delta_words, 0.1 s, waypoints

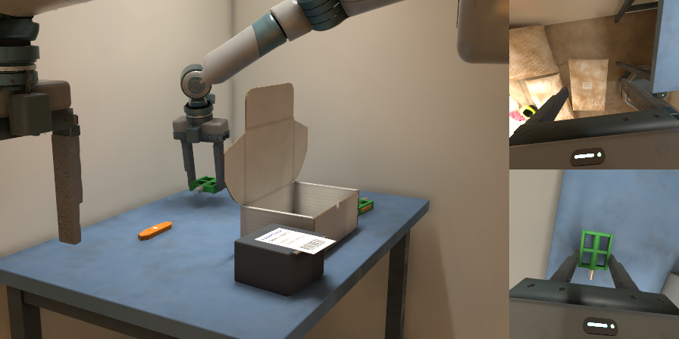R -118 361 1433, 7 98 16, 92 0 -40, 68. L -235 212 560, 0 100 0, 48 0 88, 128. Base. Camera 412, 0 22 98, 100 0 0

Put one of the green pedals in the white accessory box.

R up 13 near 2 tipaway 0 close 10 L right 1 near 1 tipaway 0 B500500500
